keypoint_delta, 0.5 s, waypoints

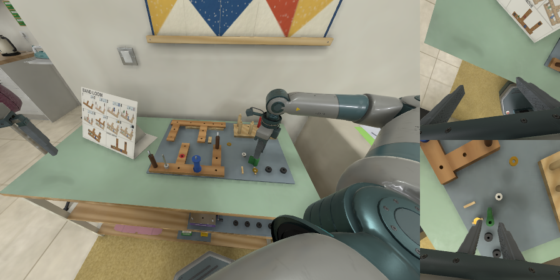R 227 491 432, 0 100 -1, 61 1 79, 40. L -569 336 272, 0 100 0, 88 0 47, 128. Base. Head -28 43. Camera 588, 0 69 73, 100 0 0

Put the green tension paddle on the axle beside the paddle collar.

R501565499502499500501499501 L500500500 B500500500
